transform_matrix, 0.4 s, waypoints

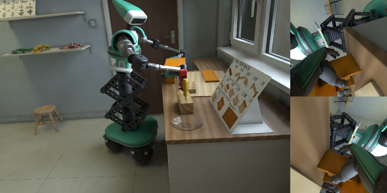R 396 -143 799, 0 90 -44, -100 0 1, 87, tips 15 -4 124, 23 98 126, 6 98 125, -10 40 66, -22 39 59. L 395 132 801, 0 -90 -44, 100 0 0, 88, tips 15 5 124, 24 -98 125, 6 -99 125, -10 -40 66, -21 -39 60. Base. Camera 501 -1820 1291, -18 92 -36, 98 16 -9
right matrix: -0.012 -1.000 -0.004 0.396 -0.440 0.001 0.898 -0.143 -0.898 0.013 -0.440 0.799; gripper: 0.087; thumb: 0.015 -0.004 0.124; index: 0.023 0.098 0.126; middle: 0.006 0.098 0.125; ring: -0.010 0.040 0.066; little: -0.022 0.039 0.059
left matrix: -0.002 1.000 -0.001 0.395 0.442 0.000 -0.897 0.132 -0.897 -0.002 -0.442 0.801; gripper: 0.088; thumb: 0.015 0.005 0.124; index: 0.024 -0.098 0.125; middle: 0.006 -0.099 0.125; ring: -0.010 -0.040 0.066; little: -0.021 -0.039 0.060
base: 0.000 0.000 0.000

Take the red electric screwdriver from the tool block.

right matrix: -0.012 -1.000 -0.004 0.397 -0.440 0.001 0.898 -0.168 -0.898 0.013 -0.440 0.801; gripper: 0.088; index: 0.023 0.099 0.125; middle: 0.006 0.098 0.126; little: -0.021 0.039 0.059
left matrix: -0.002 1.000 -0.001 0.395 0.442 0.000 -0.897 0.158 -0.897 -0.002 -0.442 0.802; thumb: 0.015 0.005 0.125; index: 0.023 -0.098 0.125; middle: 0.007 -0.098 0.125
